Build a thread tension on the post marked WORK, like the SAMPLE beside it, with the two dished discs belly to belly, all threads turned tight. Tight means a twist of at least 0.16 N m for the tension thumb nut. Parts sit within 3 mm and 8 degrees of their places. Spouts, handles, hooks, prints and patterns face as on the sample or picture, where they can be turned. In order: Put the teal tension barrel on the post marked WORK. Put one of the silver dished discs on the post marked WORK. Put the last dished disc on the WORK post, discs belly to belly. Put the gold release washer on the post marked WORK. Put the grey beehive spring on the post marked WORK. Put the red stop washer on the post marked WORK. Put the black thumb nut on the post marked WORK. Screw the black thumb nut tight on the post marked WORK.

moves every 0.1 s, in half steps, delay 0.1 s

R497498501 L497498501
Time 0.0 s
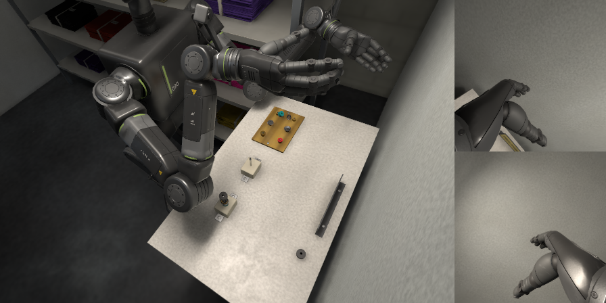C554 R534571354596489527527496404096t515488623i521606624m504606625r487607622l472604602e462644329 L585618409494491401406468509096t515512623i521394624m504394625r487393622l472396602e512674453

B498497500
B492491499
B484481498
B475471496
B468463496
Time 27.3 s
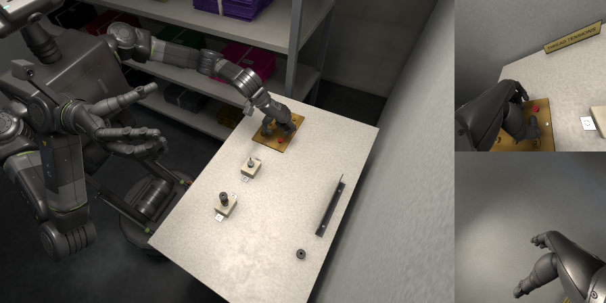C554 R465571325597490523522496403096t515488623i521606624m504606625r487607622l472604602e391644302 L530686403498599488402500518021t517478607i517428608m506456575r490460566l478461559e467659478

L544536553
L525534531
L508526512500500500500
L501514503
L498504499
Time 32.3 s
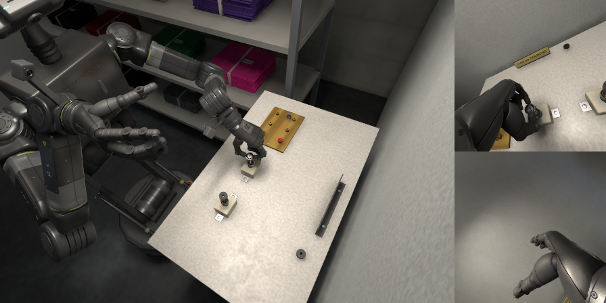C554 R464571325597490523522496403096t515488623i521606624m504606625r487607622l472604602e391644302 L501678371496599488405500532009t518471607i518438608m506456565r490458558l478459553e467661457

L502508501
L499510502
hold
hold
hold
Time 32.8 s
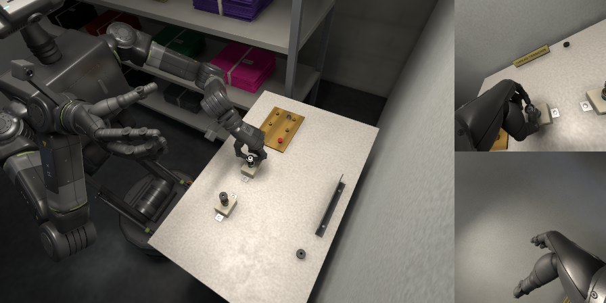C554 R464571325597490523522496403096t515488623i521606624m504606625r487607622l472604602e391644302 L502680372496599488405500532009t518471607i518438608m506456565r490458558l478459553e467662457

hold
L498514499
L498530499
L497534501t500498498m500500501
L497524501
L497514501
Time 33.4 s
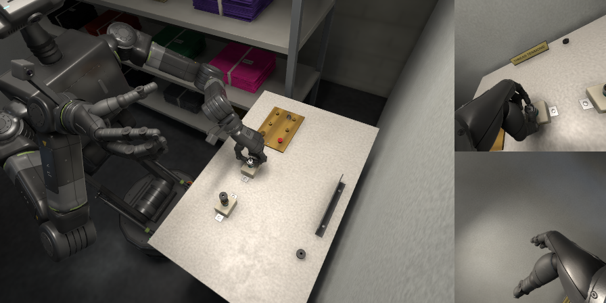C554 R465571325597490523522496403096t515488623i521606624m504606625r487607622l472604602e391644302 L502685372496599488405500532009t517471607i518438608m506456566r490458558l478459553e465665459

hold
hold
Lt500499499i501502499
Lt500500501i500501500
Lt500501500i500499500
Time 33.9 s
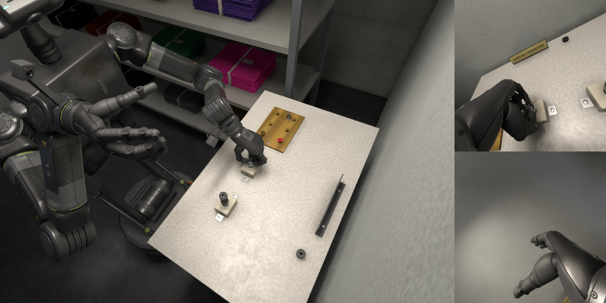C554 R464571325597490523522496403096t515488623i521606624m504606625r487607622l472604602e391644302 L501686372496599488405500532009t518470606i518437608m506456566r490458558l478459553e465665459

Lt500502500i500498500
Lt500503501i500497500
Lt499504501i499497500
Lt499505500i499494500m500500503r500500502l500501502
Lt499503499m500500505r500500503l501502503
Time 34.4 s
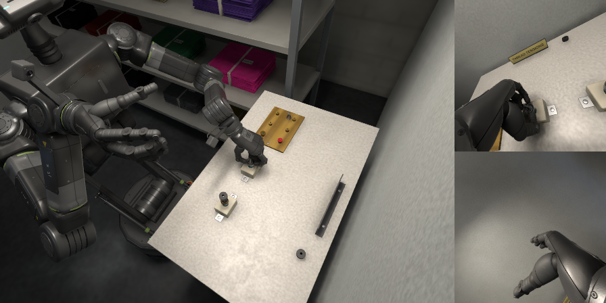C554 R465571325597490523522496403096t515488623i521606624m504606625r487607622l472604602e391644302 L501687371496599488405500532014t517474607i517434608m506456566r490458558l478459553e465665459

Li500497500m500500506r500500504l500501502
Lr500500503l500500502
L502492511m500500503
L510486529500498500500r500500502l501500502
L520484556500496500500e505488549
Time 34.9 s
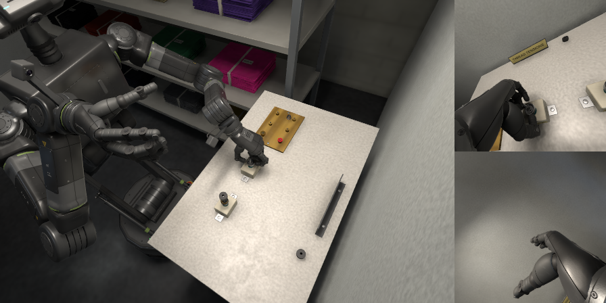C554 R464571325597490523522496403096t515488623i521606624m504606625r487607622l472604602e391644302 L502686373496599488405500532018t517477606i517430608m506456573r490458563l478460557e465665461

L526490580500494500500l501500502e501488571
L530498597500494500500r500501501
L531508599500494500500l500500501
L531514595500494500500r500501501l500501501
L530524590500494500500r500501501
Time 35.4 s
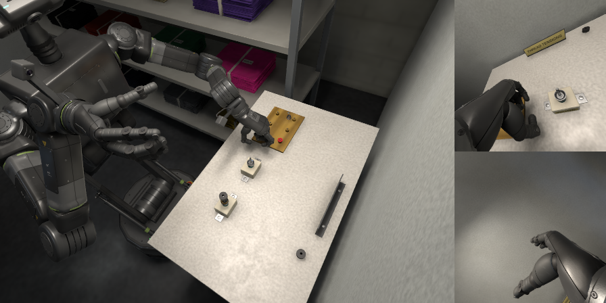C554 R464571325597490523523496403096t515488623i521606624m504606625r487607622l472604602e391644302 L510686394497599488404500527018t517477606i517430608m506456574r490459565l478460559e464663481

L523528575
L515528551
L507524526500498500500
L501518509
L499508502
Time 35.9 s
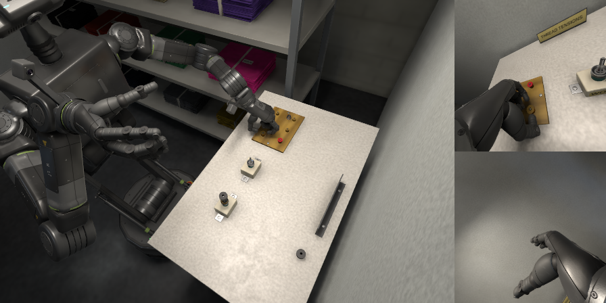C554 R465571325597490523522496403096t515488623i521606624m504606625r487607622l472604602e391644302 L514693408497599488403500524018t517477606i517430608m506456574r490460566l478461560e460663491

L498502499
hold
hold
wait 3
L497496497
hold
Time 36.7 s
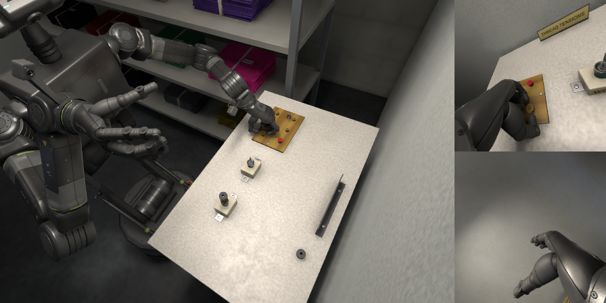C554 R465571325597490523522496403096t515488623i521606624m504606625r487607622l472604602e391644302 L514694408497599488403500524018t517477606i517430608m506456574r490460566l478461560e459663491

hold
hold
Lt501495500i501505500
hold
Li500505500
Li500505500
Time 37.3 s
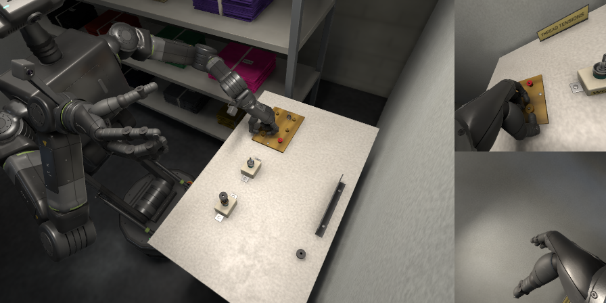C554 R465571325597490523522496403096t515488623i521606624m504606625r487607622l472604602e391644302 L514694408497599488403500524012t517472606i518434608m506456574r490460566l478461560e459663490

Lt500499500i500505500
Lt500498500i501505500
Lt500497500i501505500
Lt500496500i500500499
Lt500496500i500500499
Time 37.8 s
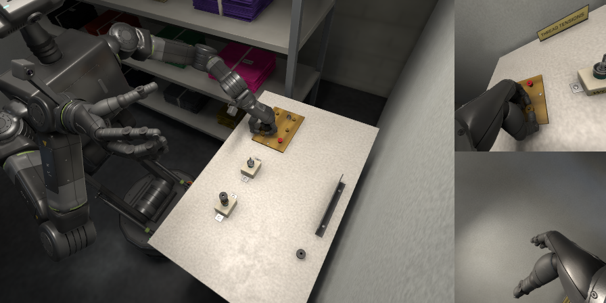C554 R465571325597490523522496403096t515488623i521606624m504606625r487607622l472604602e391644302 L515694408497599488403500524006t517469606i518440609m506456574r490460566l478461560e460663490

Lt500500499i500503499
Lt501498498i501507498m500500498r500500498l501500498
Lt501495497i502509496m500500497r500500497
L496492500i501508496m500500497r500500497l501499497
L496484500m500500497r500500497
